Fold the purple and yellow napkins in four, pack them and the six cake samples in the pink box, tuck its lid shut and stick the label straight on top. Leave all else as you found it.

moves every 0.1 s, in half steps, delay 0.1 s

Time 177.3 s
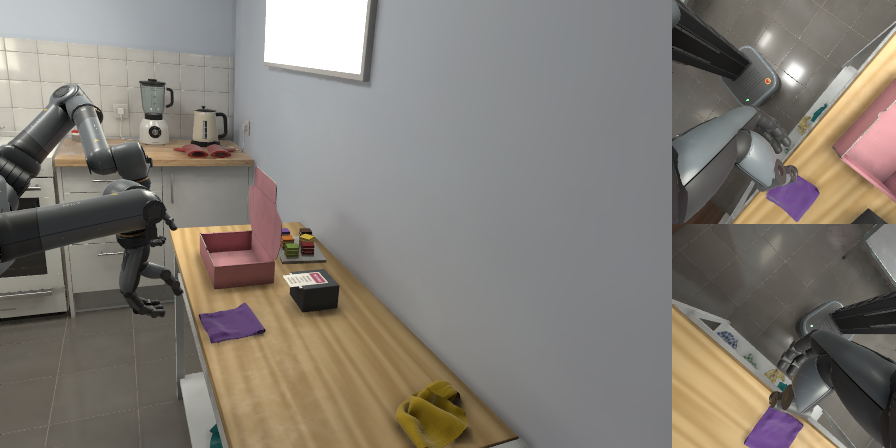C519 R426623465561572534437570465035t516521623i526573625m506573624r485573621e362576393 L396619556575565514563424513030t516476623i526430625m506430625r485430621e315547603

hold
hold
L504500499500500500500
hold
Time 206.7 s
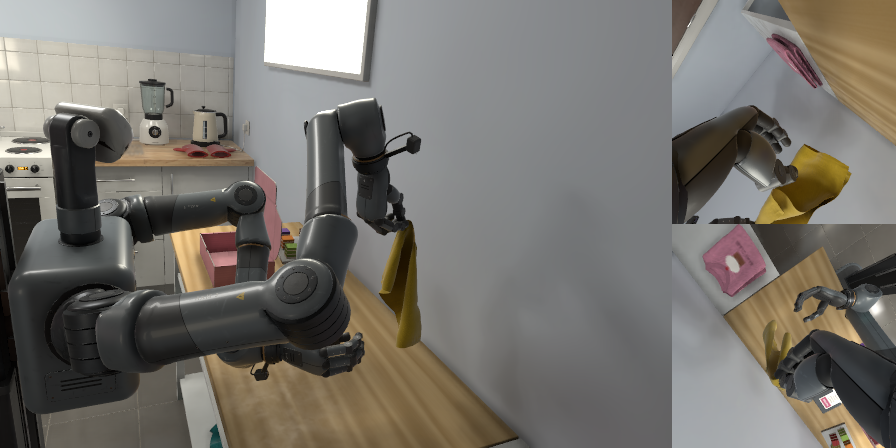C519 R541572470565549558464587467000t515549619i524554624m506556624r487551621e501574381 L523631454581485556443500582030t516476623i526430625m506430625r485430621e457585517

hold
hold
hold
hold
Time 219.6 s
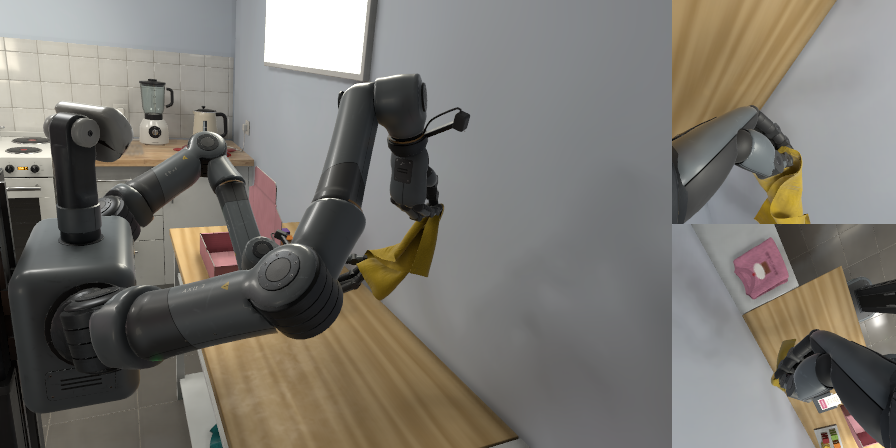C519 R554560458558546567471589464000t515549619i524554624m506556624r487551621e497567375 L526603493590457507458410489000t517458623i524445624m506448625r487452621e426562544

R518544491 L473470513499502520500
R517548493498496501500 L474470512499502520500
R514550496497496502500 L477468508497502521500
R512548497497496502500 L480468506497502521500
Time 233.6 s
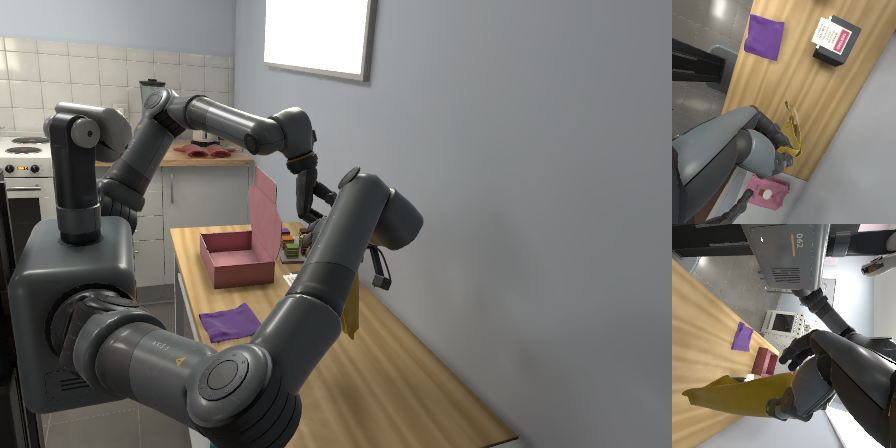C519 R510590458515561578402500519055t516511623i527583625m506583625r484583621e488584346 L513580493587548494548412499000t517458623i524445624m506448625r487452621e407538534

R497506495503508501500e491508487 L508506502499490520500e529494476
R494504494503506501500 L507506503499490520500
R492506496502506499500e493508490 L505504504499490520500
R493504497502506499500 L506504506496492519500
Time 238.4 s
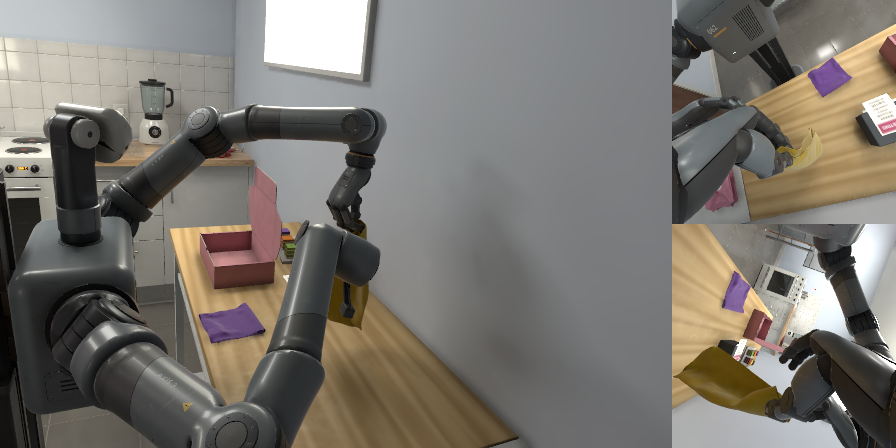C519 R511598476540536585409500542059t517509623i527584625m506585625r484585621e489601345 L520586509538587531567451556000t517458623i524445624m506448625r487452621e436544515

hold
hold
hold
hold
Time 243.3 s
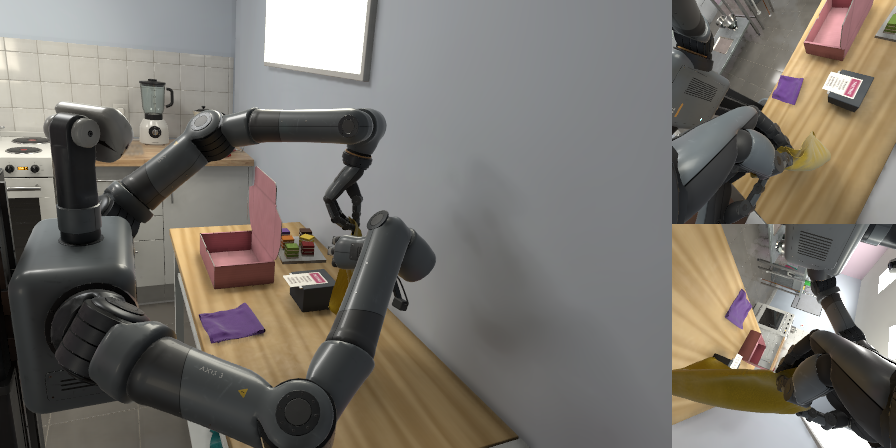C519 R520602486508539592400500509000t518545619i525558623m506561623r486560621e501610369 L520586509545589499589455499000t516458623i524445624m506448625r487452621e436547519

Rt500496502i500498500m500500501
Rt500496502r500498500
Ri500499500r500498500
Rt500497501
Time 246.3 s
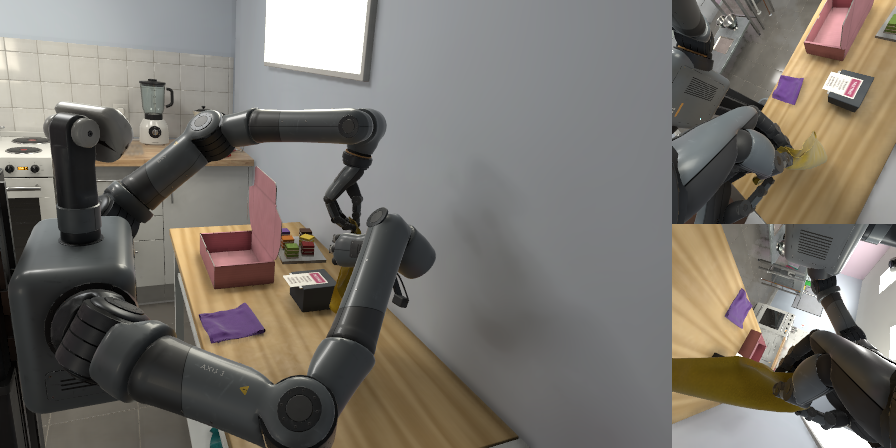C519 R520601487509539592400500509008t517534624i525559625m506559625r486559621e501609370 L520586509545589499589455500000t516458623i524445624m506448625r487452621e437547518

Rt500505500m500495500
Rt500505500i500495500m500495500r501494499
Rt500505500i500495500m500495500r501494499
Rt500505500i499494500m500495500
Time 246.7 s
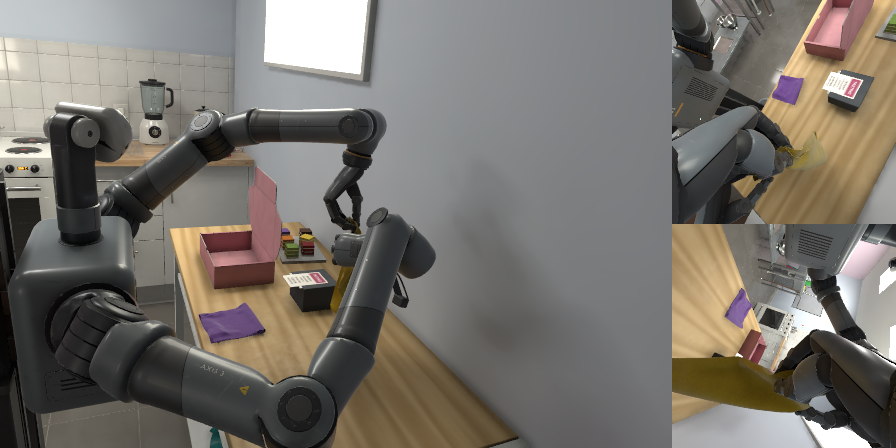C519 R520601487509539592400500509000t516539624i524555625m506554625r487553621e501609370 L520586509545589499589455500000t516458623i524445624m506448625r487452621e437547518

Rt500508499i499493498m500494499r500497500
Rt502516495i499490497m500495498
Rt504529488i499484493m500490495
Rt506540481i498479490m500487493
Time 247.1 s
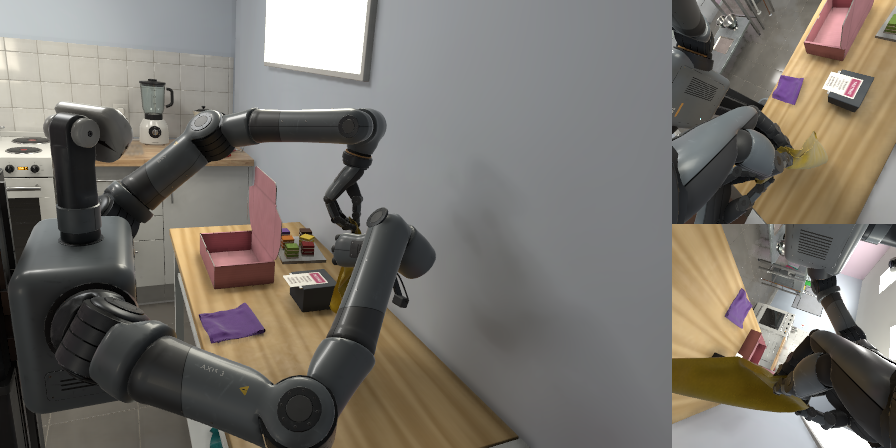C519 R520601486509539592400500509000t516537625i524551625m506552626r487548621e501609370 L520586509545589499589455500000t516458623i524445624m506448625r487452621e437547518

hold
hold
hold
hold
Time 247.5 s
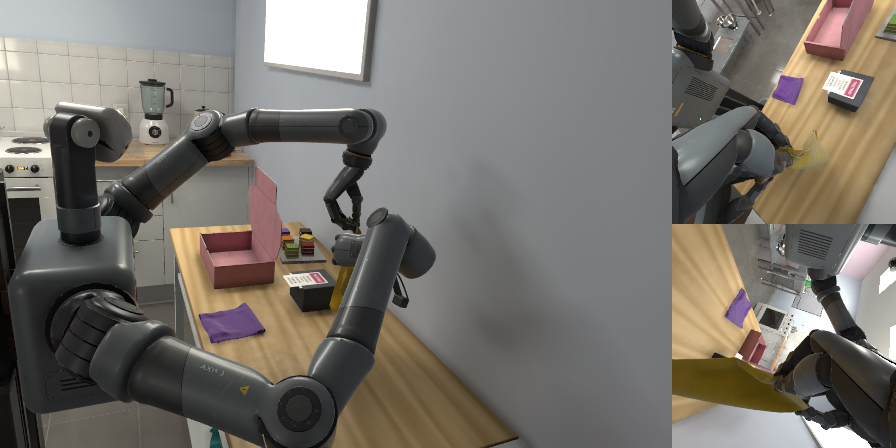C519 R520601486509539592400500509000t516541625i524552625m506552626r487548621e501609370 L520586509545589499589455500000t516458623i524445624m506448625r487452621e437547518

hold
hold
hold
hold
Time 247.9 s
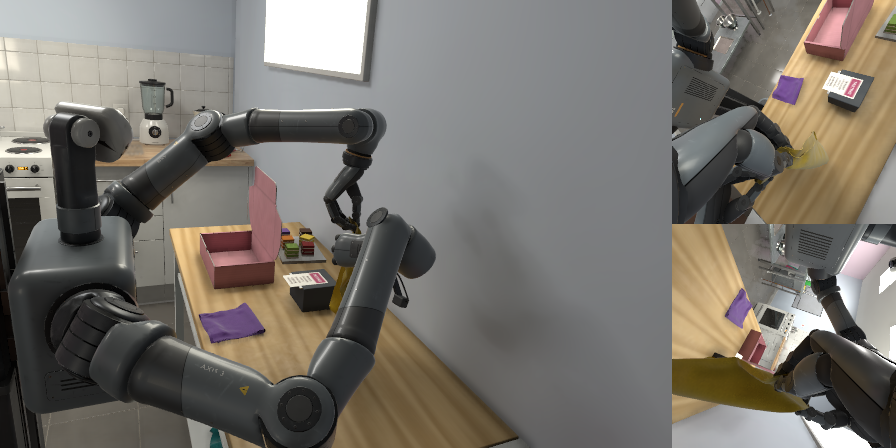C519 R520601486509539592400500509000t516541625i524552625m506552626r487548621e501609370 L520586509545589499589455500000t516458623i524445624m506448625r487452621e437547518

R501494497495498489500e503482501 L496502498496500493500
R501492494489496476500 L494506494491498487500
R500490493487496473500 L488506493490498485500
R498490494487496473500 L488508493493498486500
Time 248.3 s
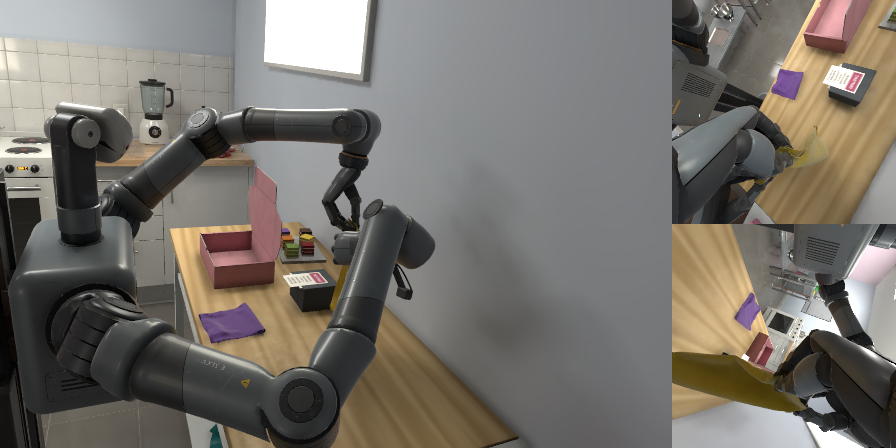C519 R520600485511543590401512507000t516541624i524552625m506552626r487548621e502606370 L519587508551586496586450502000t516458623i524445624m506448625r487452621e434546522

R500492493487496473500 L493508493493498486500
R502494492487496473500 L493508493491498487500
R502492492488496472500e502466499 L493508493490498485500
R500492493487496470500 L491506494490498485500e472508533
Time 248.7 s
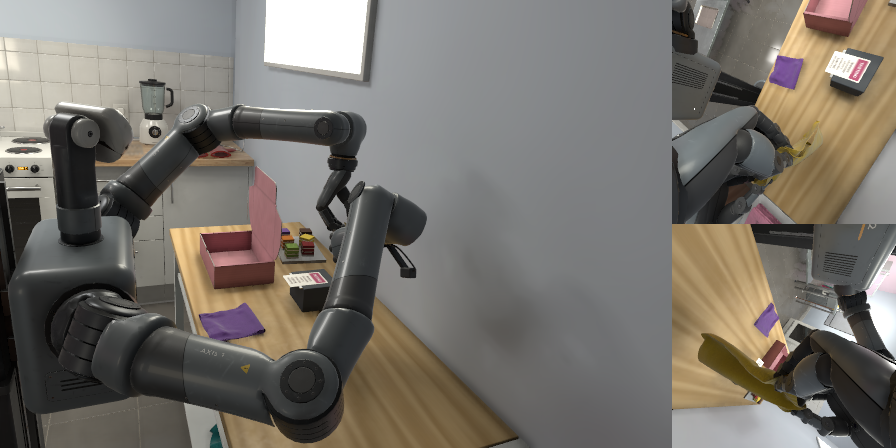C519 R521599484518548586405532502000t516541624i524552625m506552626r487548621e502600371 L518589506560580492580441507000t516458623i524445624m506448625r487452621e427545528

R499492491486496471500 L489506495493498486500
R502494492487496473500 L491508494493498486500
R502494492488496472500 L493508493491498487500
R501494490487496473500 L493508493491498487500
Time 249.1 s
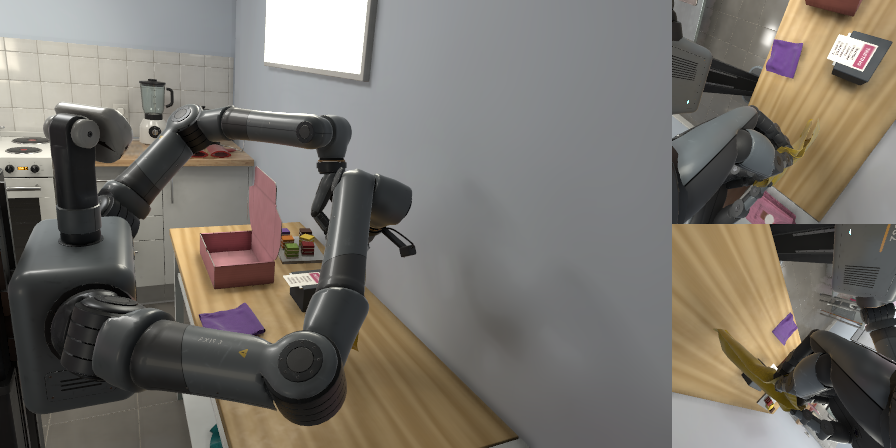C519 R521597482526552581415552495000t515541624i524552625m506552626r487548621e502594371 L516590505568572489573433512000t517458623i524445624m506448625r487452621e421546535

R501492490487496473500 L492508496490498485500
R501494490488496472500 L491506497490498485500
R501496490488496472500 L491508497493498486500
R502494489487496473500 L491508494493498486500
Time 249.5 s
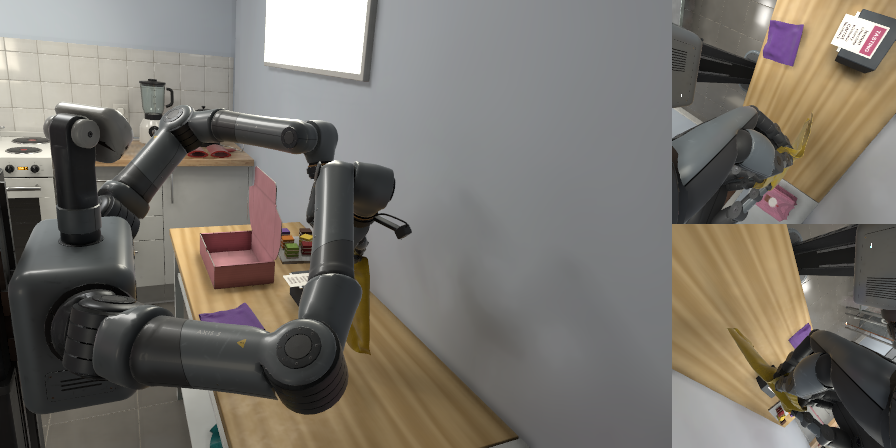C519 R522596479535553577428568486000t515541624i524552625m506553626r487548621e502590371 L515592504576563486565426518000t517458623i524445624m506448625r487452621e414548540

R502494489487496473500 L491508494491498487500
R501494490488498474500 L492508496491498487500
R499496496492498484500
L497502499
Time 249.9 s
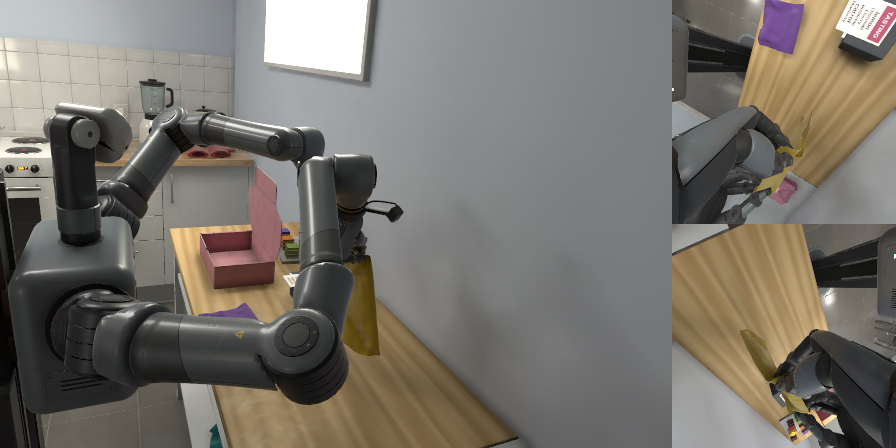C519 R523595477543552574442579478000t515542624i524551625m506553626r487548621e501586372 L514594503582554484557421524000t517458623i524445624m506448625r487452621e408550544

hold
hold
hold
hold
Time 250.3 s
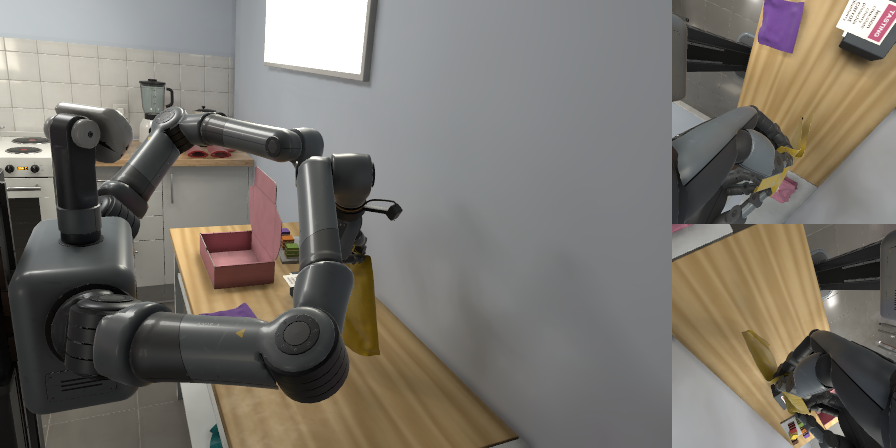C519 R523595477543553573443579477000t515542624i524551625m506553626r487548621e501586372 L514594502582554484557421524000t517458623i524445624m506448625r487452621e408550545

hold
hold
hold
hold
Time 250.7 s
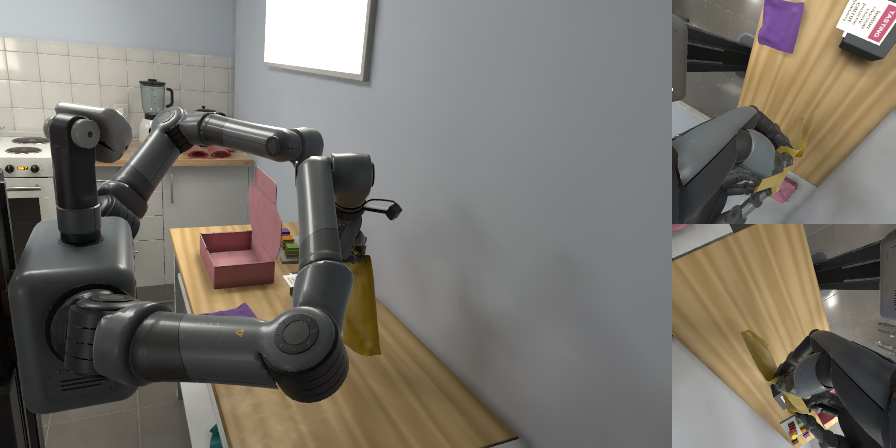C519 R523595477543553573443579477000t515542624i524551625m506553626r487548621e501586372 L513594502582554484557421524000t517458623i524445624m506448625r487452621e408550545

hold
hold
B496500500
B486500500
B473500499
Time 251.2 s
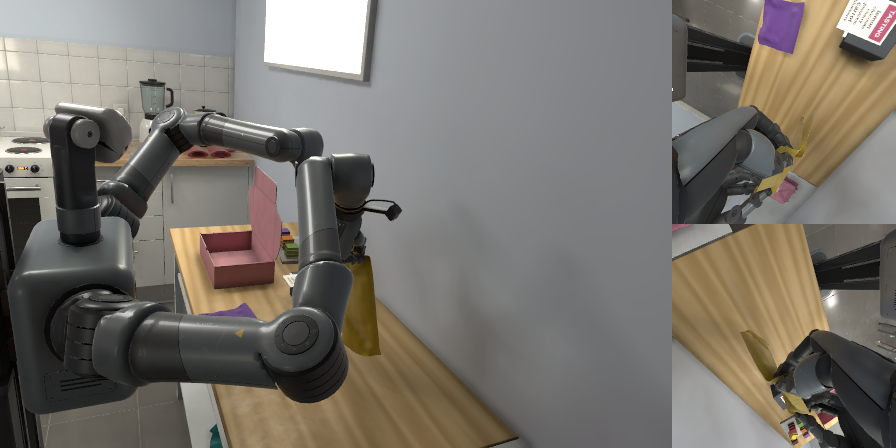C519 R522596477543553573443579477000t515542624i524551625m506553626r487548621e501586372 L513594502582555483557421524000t517458623i524445624m506448625r487452621e407550544

R491494497501500497500 L491494497501500497500 B461500499
R489492495 L489492495 B451500499
B443500499
B439500498
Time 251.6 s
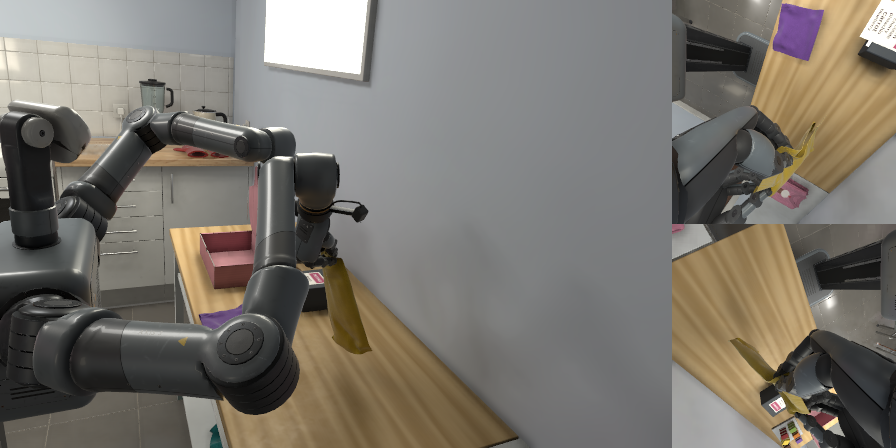C519 R505595469544552573443579477000t515542624i524551625m506553626r487548621e486586365 L496594495583554483556421524000t517458623i524445624m506448625r487452621e393550538

B438500498
B440500498
B446500499
B454500499
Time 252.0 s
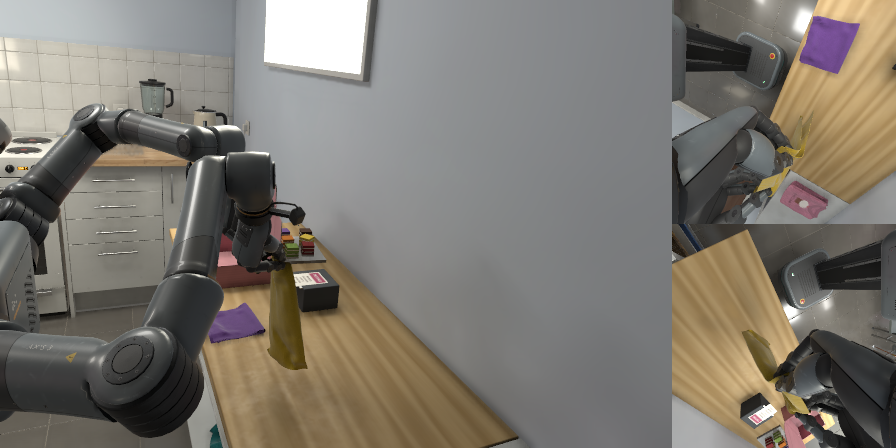C519 R480595458544552573443579477000t515542624i524551625m506553626r487548621e461586354 L471593483583554483556421523000t517458623i524445624m506448625r487452621e369550528

B464500499
B477500499
B490500500
R507504503
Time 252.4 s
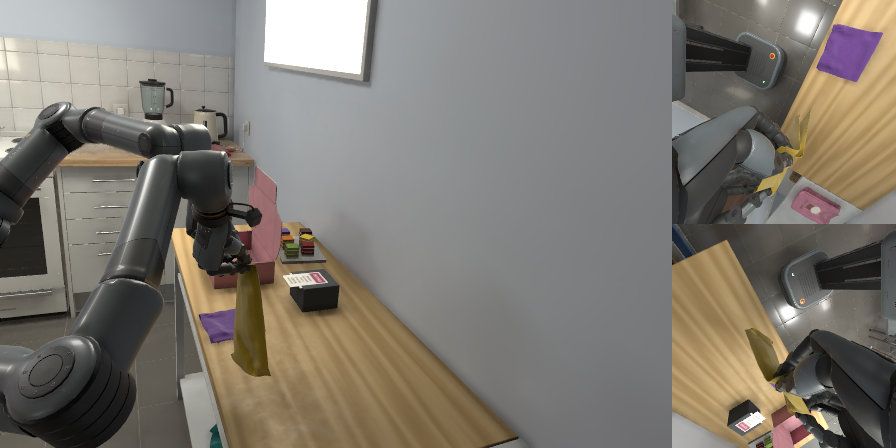C519 R467594452544552573444580478000t515542624i524551625m506553626r487548621e446586347 L458593477583553483556421523000t517458623i524445624m506448625r487452621e354550521

hold
hold
hold
hold
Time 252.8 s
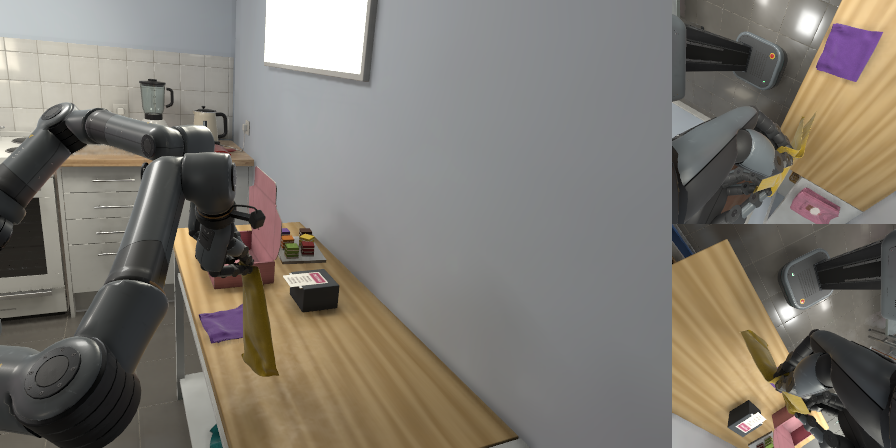C519 R468595452544552573443579477000t515542624i524551625m506553626r487548621e446586347 L459594478582554483557421523000t517458623i524445624m506448625r487452621e354550521

hold
hold
hold
hold
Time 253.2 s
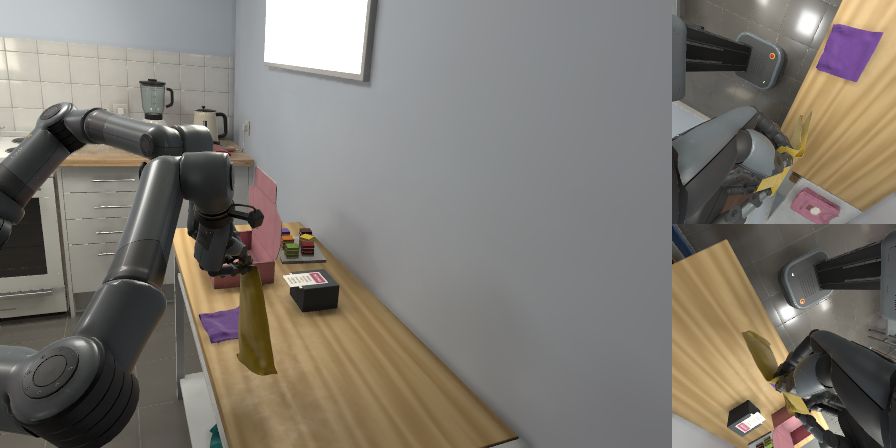C519 R468595452544552573443579477000t515542624i524551625m506553626r487548621e446586347 L459594478582554483557421523000t517458623i524445624m506448625r487452621e354550521

hold
R491508497 L491508497
R484518494 L482518495
R481522493 L479522494
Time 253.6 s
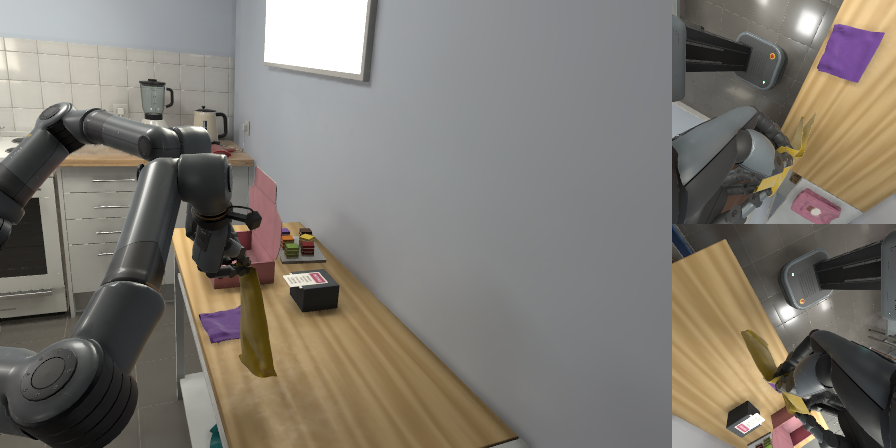C519 R467596452544552573443579477000t515542624i524551625m506553626r487548621e446586347 L458595477583554483556421523000t517458623i524445624m506448625r487452621e353550521

R478522493 L479522494
R478520493 L479522494
R481520493 L479520494
R481522493 L479520494
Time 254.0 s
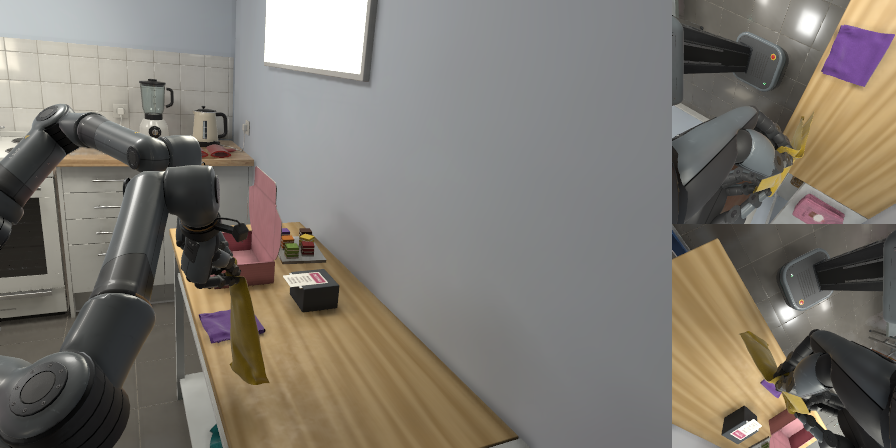C519 R462601450544552573443579478000t515542624i524551625m506553626r487548621e445588343 L453600476583554483556421523000t517458623i524445624m506448625r487452621e350551523

R482522495 L482520495500498500500
R492520498 L492520498
R506518501 L504518502
R512518504 L511518505e509498496
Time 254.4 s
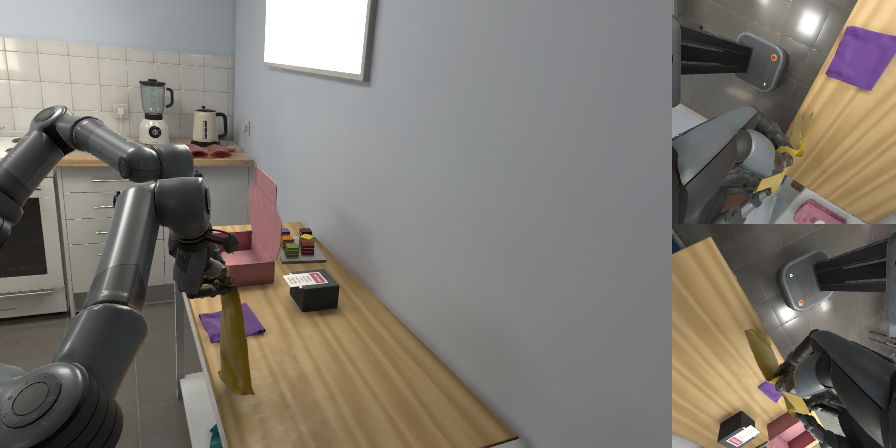C519 R460605450544552573443579478000t515542624i524551625m506553626r487548621e444589341 L451604475583554484556421524000t517458623i524445624m506448625r487452621e348552525

R512518504 L512518504
R509516503 L511516505
R509516503 L511516505
R513516506 L513516506
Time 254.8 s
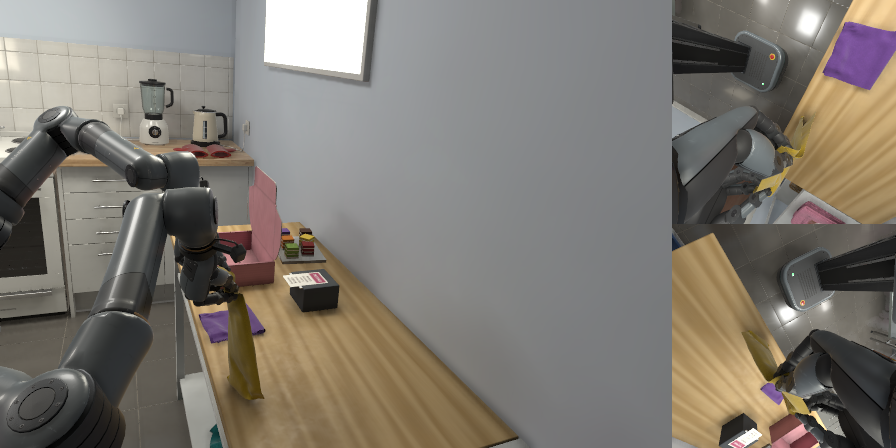C519 R462609451544552573443579478000t515542624i524551625m506553626r487548621e445591341 L453608476583554484556421524000t517458623i524445624m506448625r487452621e350553524

R516516506 L516516506
R516514506 L516516506
R516514506 L516514506
R516514506 L516512506
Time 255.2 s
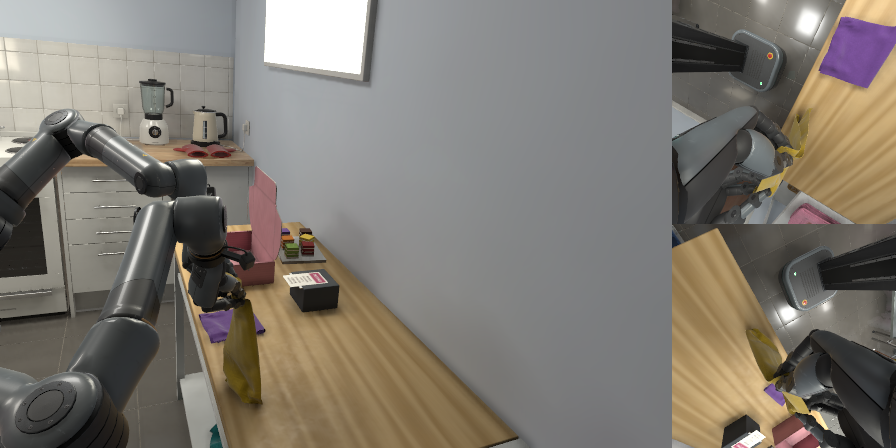C519 R466613452544552573443579477000t515542624i524551625m506553626r487548621e445593342 L457612478583554484556421524000t517458623i524445624m506448625r487452621e353554524

R516514506 L514514507
R516514506 L516516506
R516514506 L516516506
R516514506 L516514506e513500494
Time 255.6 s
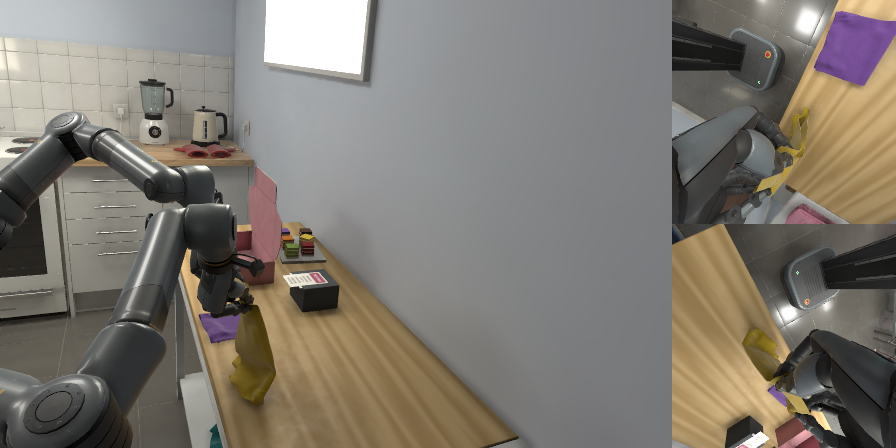C519 R469616454544552573443579477000t515542624i524551625m506553626r487548621e446595344 L460615479583554484556421524000t517458623i524445624m506448625r487452621e356555524

R516514506 L517514508
R519516507 L520514508
R523516509e503500508 L520516508
R524518511 L523516509
